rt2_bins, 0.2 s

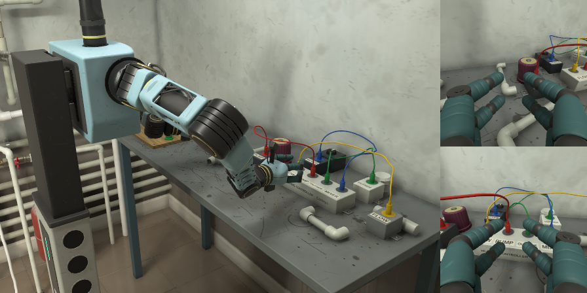R 488 -334 985, 98 18 -12, 18 -98 0, 24, tips 18 -20 131, 19 20 131, -19 20 131, -19 -20 131. L 464 46 995, 95 -25 -18, -26 -97 -1, 24, tips 19 20 131, 19 -20 131, -19 -20 131, -19 20 131. Base. Camera -322 -1155 1511, 51 77 -38, 83 -56 -2

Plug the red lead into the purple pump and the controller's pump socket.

0 128 128 128 128 128 128 201 128 128 128 128 128 128 128 128 128 128 128 128 127 128 128 129 128 128 199 128 128 128 128 128 128 128 128 128 128 128 128 128 128 128
